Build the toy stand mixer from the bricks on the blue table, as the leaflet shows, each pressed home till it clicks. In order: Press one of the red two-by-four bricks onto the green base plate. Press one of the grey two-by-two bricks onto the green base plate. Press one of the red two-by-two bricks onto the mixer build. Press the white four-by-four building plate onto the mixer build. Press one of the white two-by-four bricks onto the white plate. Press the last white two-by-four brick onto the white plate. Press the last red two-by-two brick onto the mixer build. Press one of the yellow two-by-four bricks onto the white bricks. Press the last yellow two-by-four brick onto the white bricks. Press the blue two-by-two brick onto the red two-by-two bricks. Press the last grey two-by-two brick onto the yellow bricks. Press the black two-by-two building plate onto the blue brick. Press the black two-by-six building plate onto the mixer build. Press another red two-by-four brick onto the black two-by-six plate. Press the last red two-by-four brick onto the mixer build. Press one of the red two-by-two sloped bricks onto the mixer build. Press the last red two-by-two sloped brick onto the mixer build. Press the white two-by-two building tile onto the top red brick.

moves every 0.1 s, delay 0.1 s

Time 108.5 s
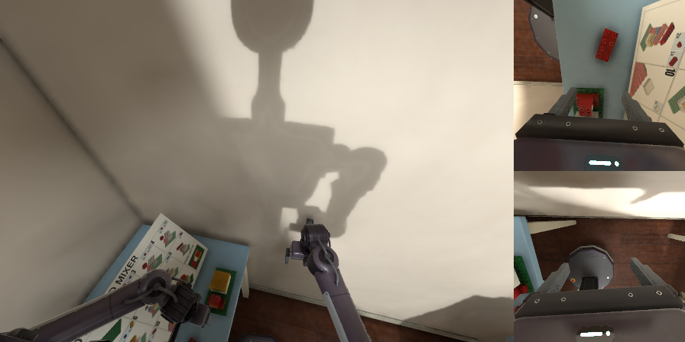C543 R548684317500600500599500489110e560629228 L451694274500600500403500526082e388599243

L474499436500504500500
L473500437500503500500
L470500439500503499500
L466501442501503500500
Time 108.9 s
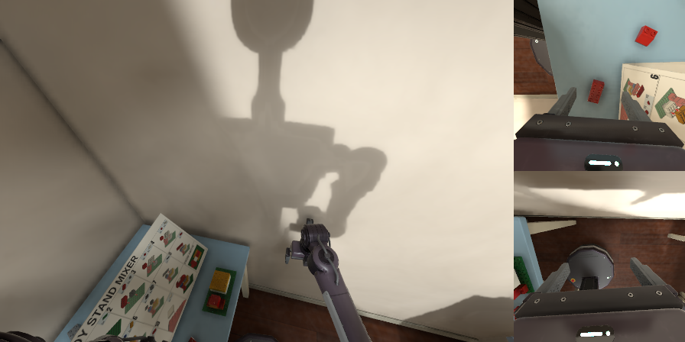C543 R548684317500600500599500489110e560629228 L439694246500600499405500531082e377578239

L459504448501503500500
L452507454501504500500
L447509460501504500500
L445510463501504500500
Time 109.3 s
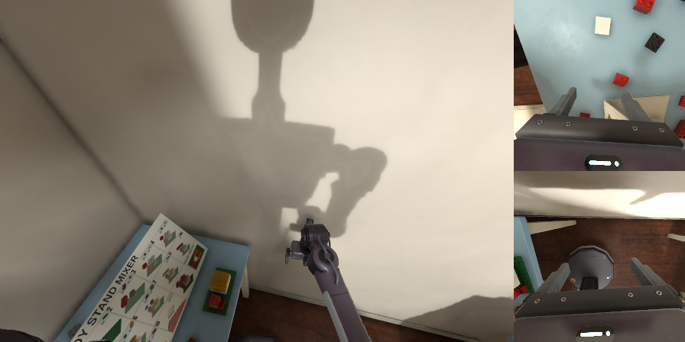C542 R548684317500600500599500489110e560629228 L419696224500600500407500537082e374567240

L443511465500504500500
L442511467500504501500
L442511468500504501500
L442512468500504500500
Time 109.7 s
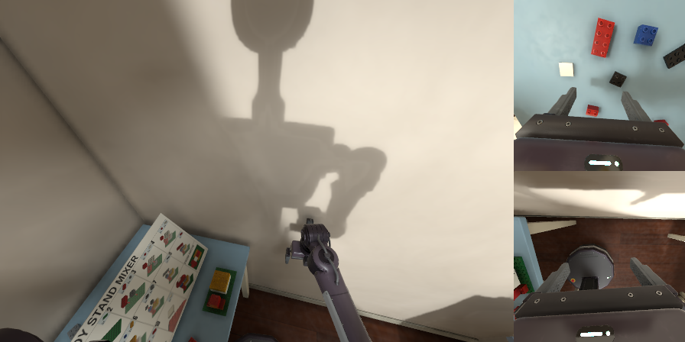C543 R548684317500600500599500489110e560629228 L394701210500600500410500543082e374565239

L446512471500504500500
L454511474500504500500
L466509481
L480508489500501501500
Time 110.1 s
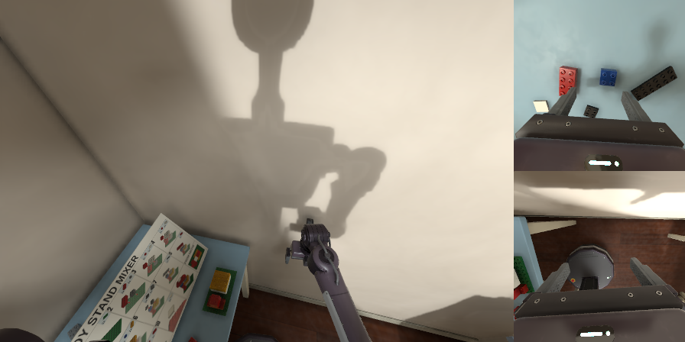C542 R548684318500600500599500489110e561629228 L372707198501600500412501548082e375569233

L491506495
hold
hold
hold
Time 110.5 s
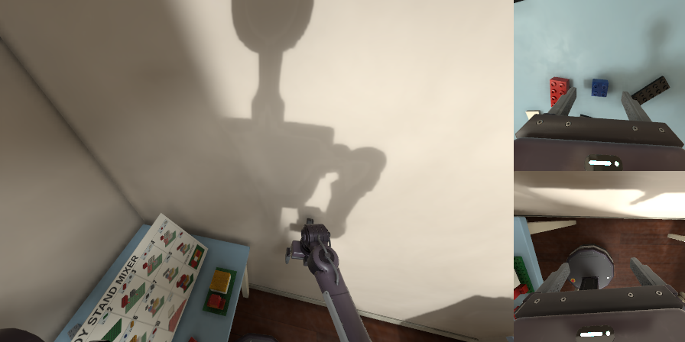C542 R548684318500600500599500489110e560629228 L368709196500600500413500548082e376572230

hold
L500507499500500500468
L500515499500501500500
L501516499
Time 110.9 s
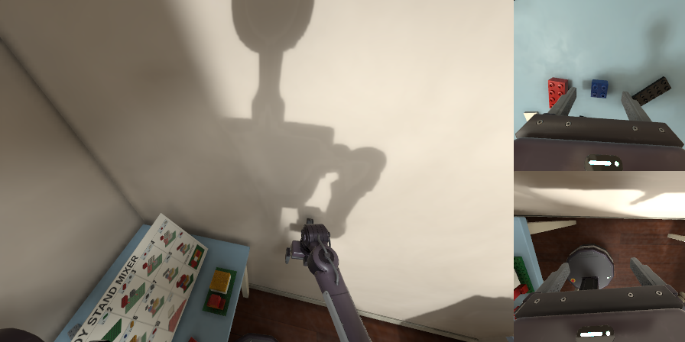C542 R548684318500600500599500489110e560629228 L367711196500600500413500549082e376573229

L501512499
L501507498
L500502499
hold
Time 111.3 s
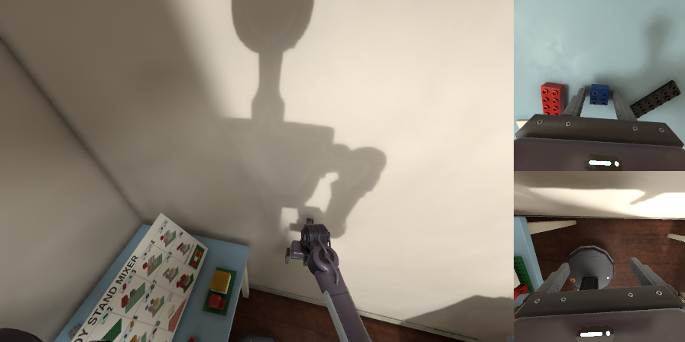C542 R548684318500600500599500489110e561629228 L367716196500600500413500549050e378578227

hold
hold
hold
L501499499500500500469
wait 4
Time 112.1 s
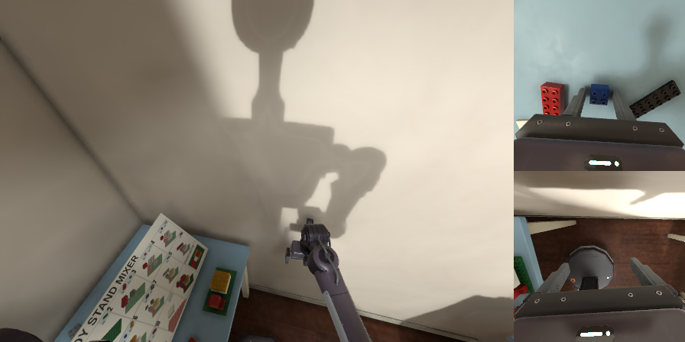C542 R548684318500600500599500489110e561629228 L367716196500600500413500549041e378578227

hold
L501493500
L502481500
L511474506501499500500
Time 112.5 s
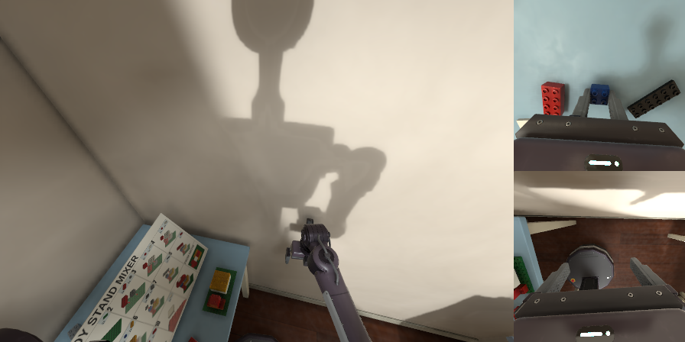C542 R548684318500600500599500489110e561629228 L368715196500600500413500549031e378577227

L527474515501497500500
L542478524500496500500
L551484531500495500500
L555488533500495500500
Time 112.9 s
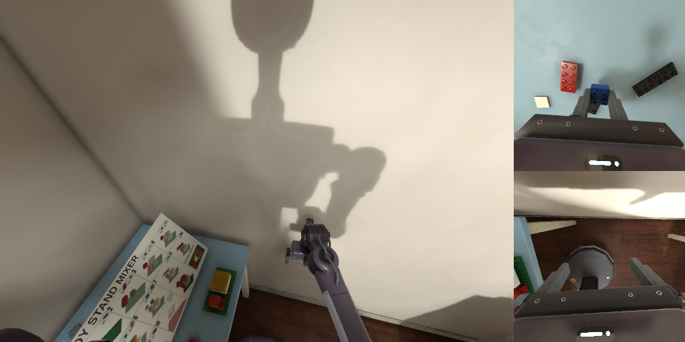C542 R548684318500600500599500489110e561629228 L378704203500600500411500546031e375567236

L556490534500495500500
L556490533500495500500
L555490534500495500500
L554490536500495500500
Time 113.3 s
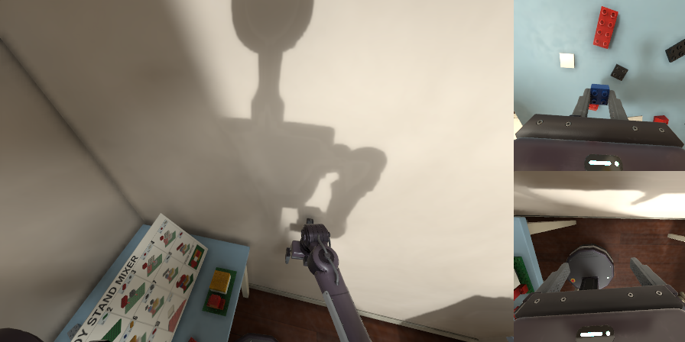C543 R548684317500600500599500489110e560629228 L402699218499600500408499539031e374563241

L552491539500495499500
L549492542500495499500
L545494547500495500500
L541496550500496500500
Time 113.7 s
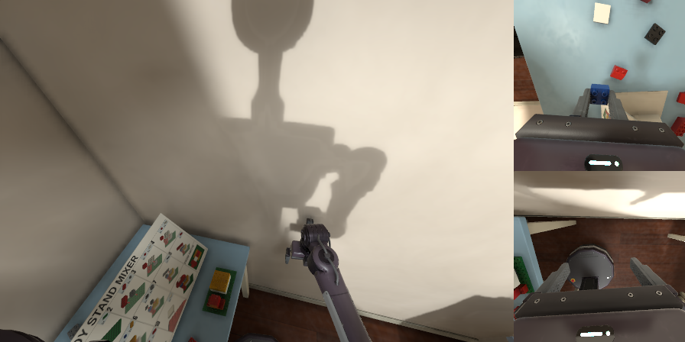C543 R548684317500600500599500489110e560629228 L425695235500600500405500532031e374566242

L538496552500496500500e508531502
L536496554500497500500e513540502
L536497555500497500500e520550502
L535498553500497500500
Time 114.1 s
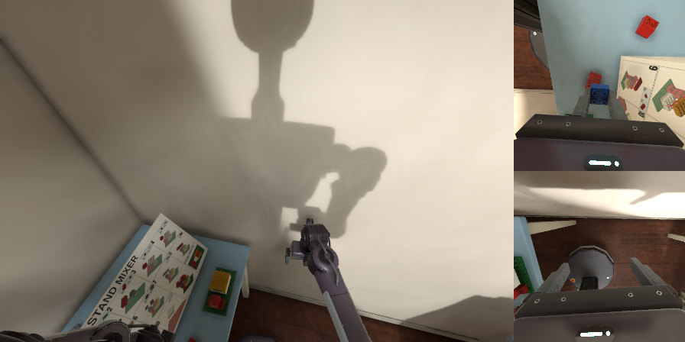C543 R548684317500600500599500489110e560629228 L442694258500600500403500526031e378580241

L535497553500497501500
L533498549499497501500
L528500542
L521502531500499500500
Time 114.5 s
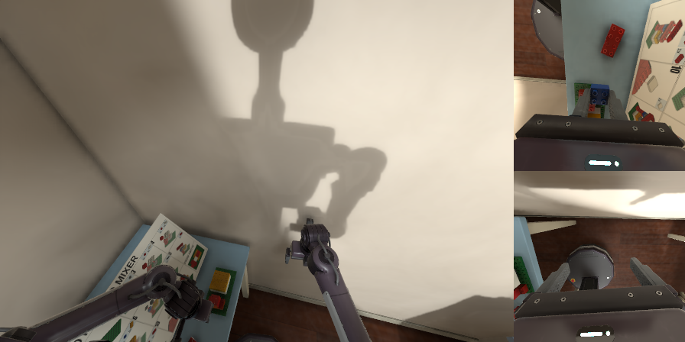C543 R548683317500600500599500489110e560629227 L457693282500600500402500521031e392604246

L513505517
L506506506
L502504501
L500502499
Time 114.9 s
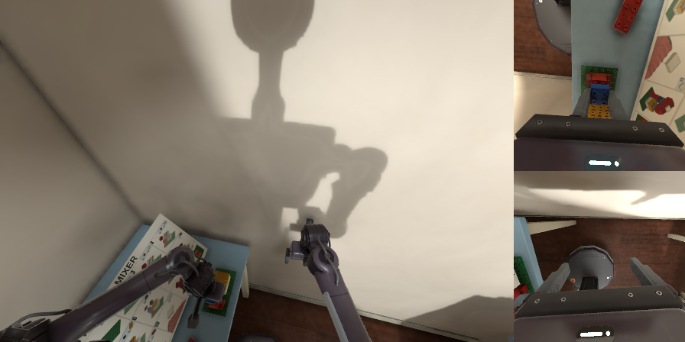C543 R547684317500600500599500489110e560629227 L463695291500600500402500520031e400611251

hold
hold
hold
hold
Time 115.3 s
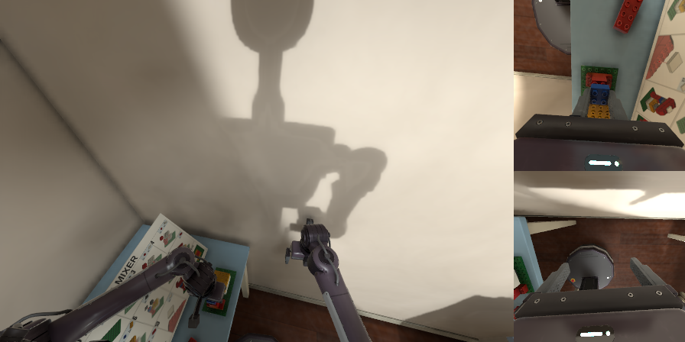C543 R548684317500600500599500489110e560629227 L463695291500600500402500520031e400611251

L501504498
L502507498500499500500
L502505499
L501502499
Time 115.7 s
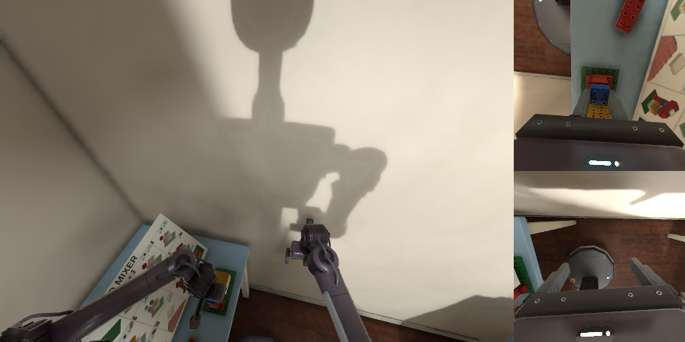C543 R548683317500600500599500489110e560629227 L463698291500600500402500519031e401611251

L500503499
L500505499
L500506499
L501507499
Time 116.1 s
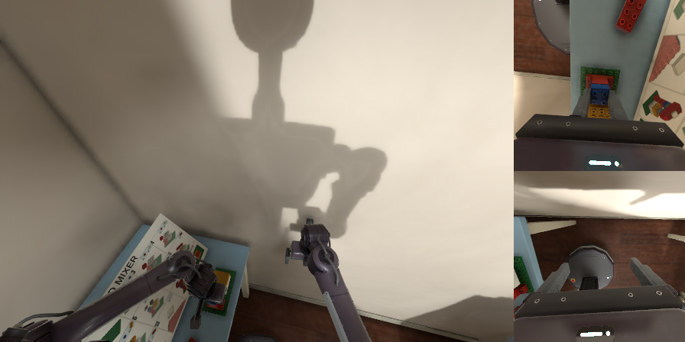C543 R548684317500600500599500489110e560629227 L463699291500600500402500519031e401611251

L500507499
hold
L500503499
L501501499
L501500499
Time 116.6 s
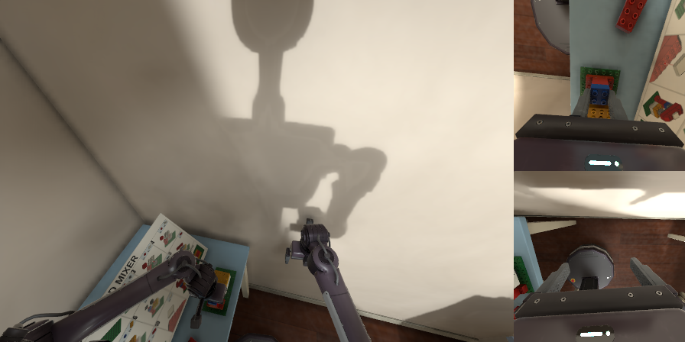C542 R548684317500600500599500489110e560629228 L463700292500600500402500519031e401611251

hold
hold
L501499499
hold
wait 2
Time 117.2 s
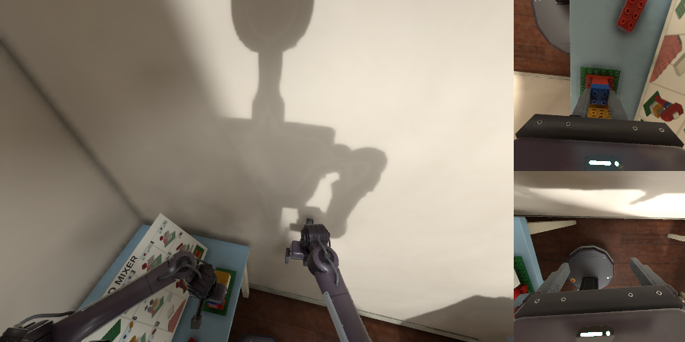C543 R548683317500600500599500489110e560629227 L463700291500600500402500519031e401611250

L500499499500500500540
L500499499500500500540
L500499499500500500540
L501500499500500500540
L501500499500500500540
hold
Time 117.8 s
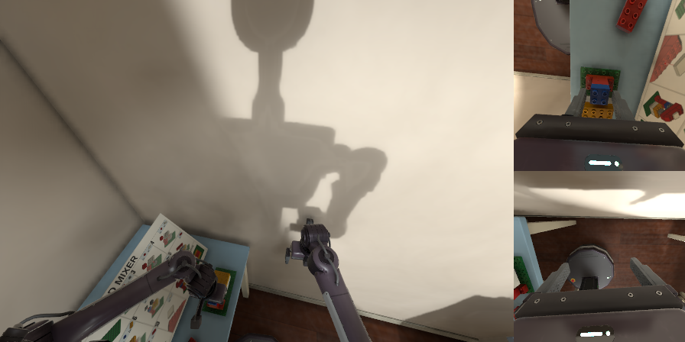C543 R548683317500600500599500489110e560629227 L463700291500600500402500519053e401611250

L500499499
hold
hold
L500490497
L498479494
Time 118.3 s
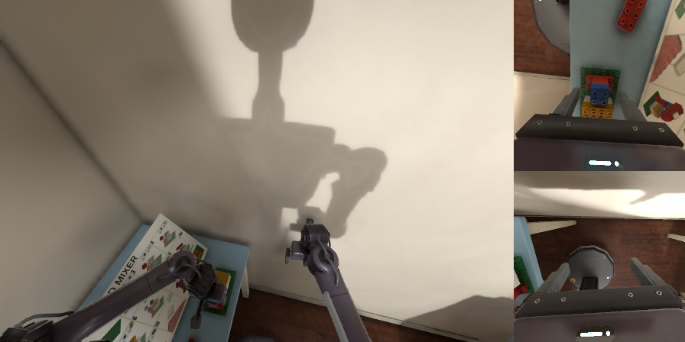C543 R548684317500600500599500489110e560629227 L463700291500600500402500519071e401611250

L489478481501501501500
L480484464500502501500
L472490450500502500500
L468495442500503500500
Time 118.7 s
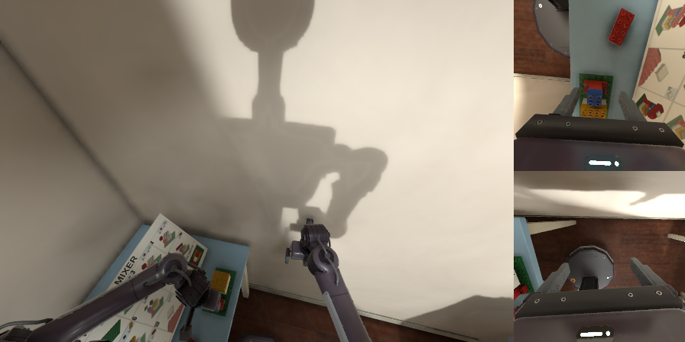C543 R547684317500600500599500489110e560629227 L458691283500600500402500521071e394606246

L467497439500503500500
L468497440500503499500
L468497441500503499500
L466497443500503500500
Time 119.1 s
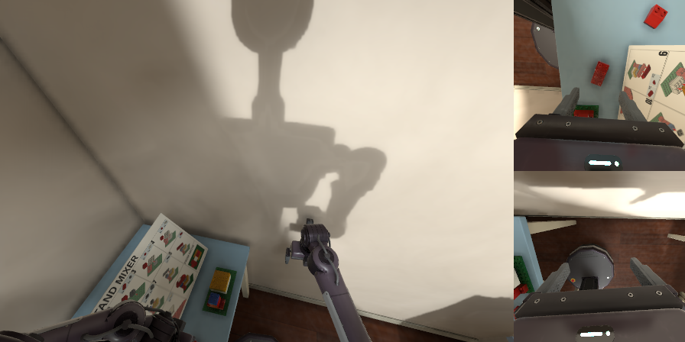C542 R548683317500600500599500489110e560629228 L444690258500600499403500525071e378580240

L459498448501503500500
L452500453501504500500
L445504463501505500500
L441507472501505500500
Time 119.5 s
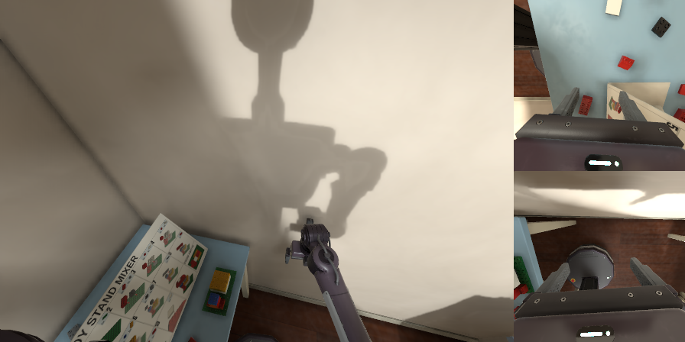C543 R548684317500600500599500489110e560629228 L426689234500600499405500530071e373562245

L437508482501505500500
L435509490500505500500
L435510500500505501500
L436511509500506501500
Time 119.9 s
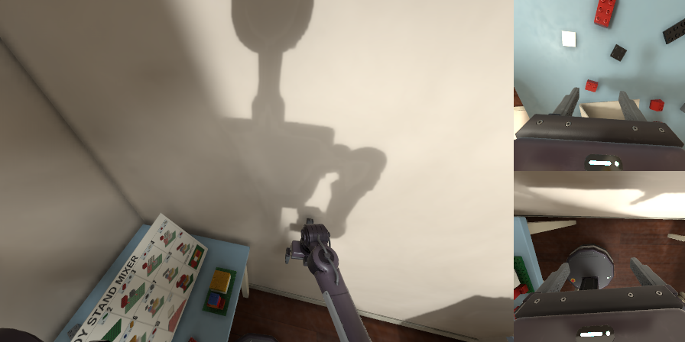C543 R548684317500600500599500489110e560629228 L398693226500600500407501538071e374555249

L438511519500506500500
L442512529500505500500
L448512538500505501500
L453511544500506501500
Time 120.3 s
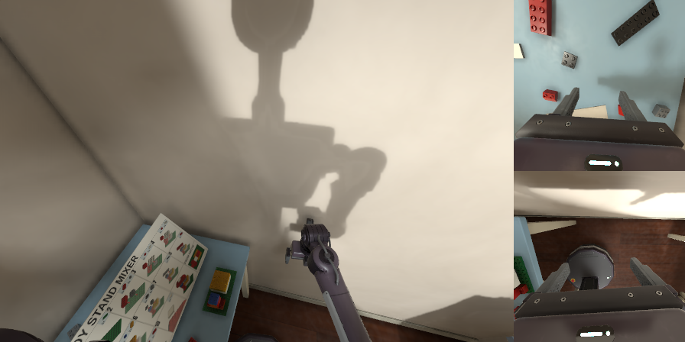C543 R548683317500600500599500489110e561629228 L371698234500600500411500546071e374555250

L457511549500506500500
L461511552500506500500
L467511548500505501500
L474510540500504501500
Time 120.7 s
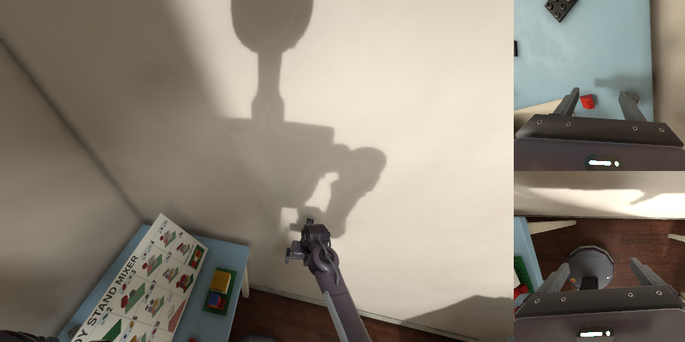C543 R548684317500600500599500489110e561629227 L351704256501600500416501554071e374562246

L484508526
L493507514500501501500
L498504506
hold
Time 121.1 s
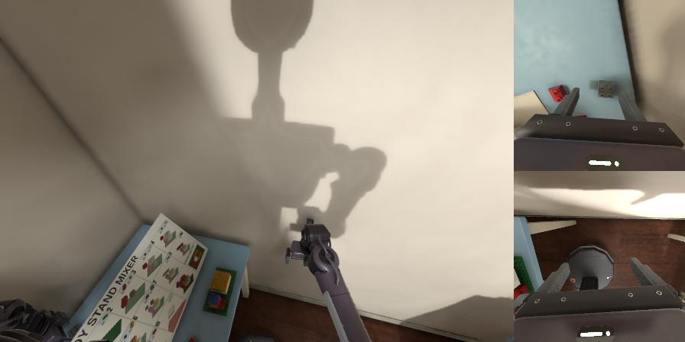C543 R548683317500600500599500489110e561629227 L343708269500600500418500557071e376574244

hold
hold
L500499499
L500502499
L501509499
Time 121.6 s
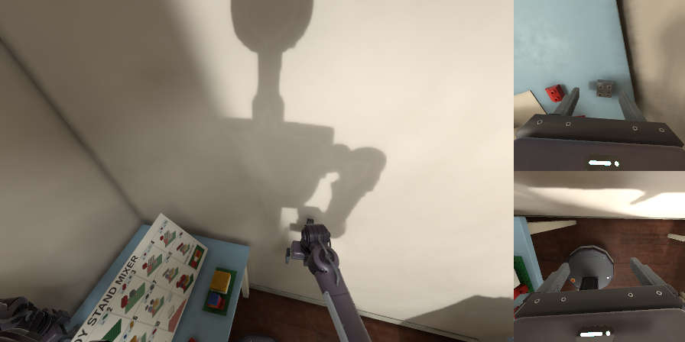C543 R548684317500600500599500489110e561629227 L343709269500600500418500557071e376574245

L502514498
L502514497
L501510499
L501505500
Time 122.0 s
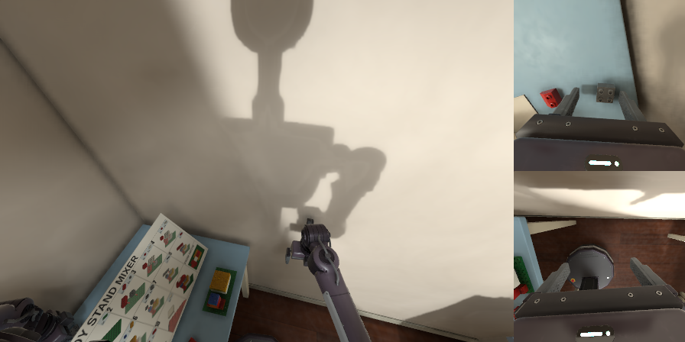C543 R548683317500600500599500489110e561629227 L343714269500600500418500557071e379581244

L501500499
hold
hold
hold
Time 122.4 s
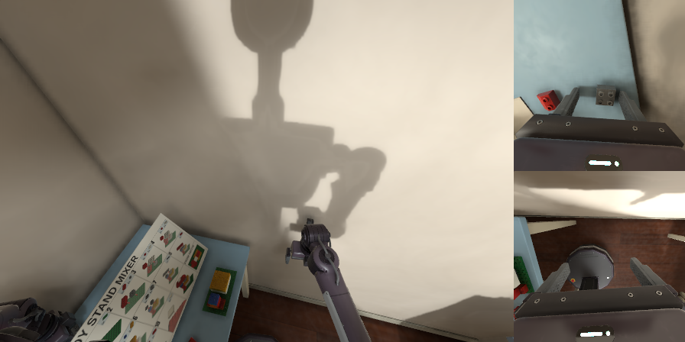C543 R548683317500600500599500489110e561629227 L343716269500600500418500557071e379583245

hold
hold
L501498499
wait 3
L501499499501500499460
L501499499501500499460
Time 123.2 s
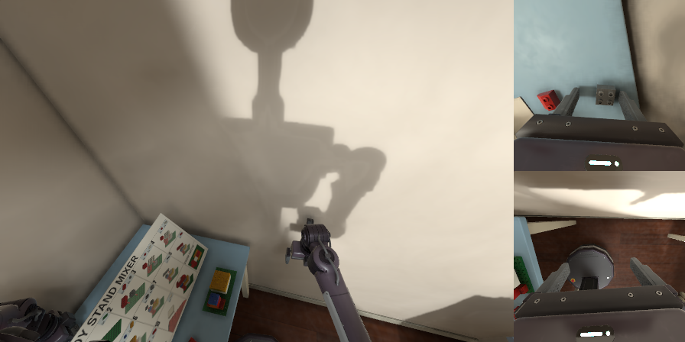C543 R548684317500600500599500489110e561629227 L343715269500600500418500557071e379583245

L501499499500500500460
hold
L501498499500501500460
hold
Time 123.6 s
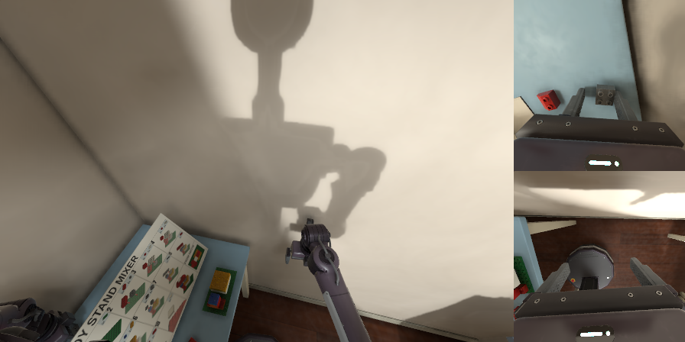C543 R548683317500600500599500489110e561629227 L343716269500600500418500557044e379583245

L501499498
hold
hold
hold
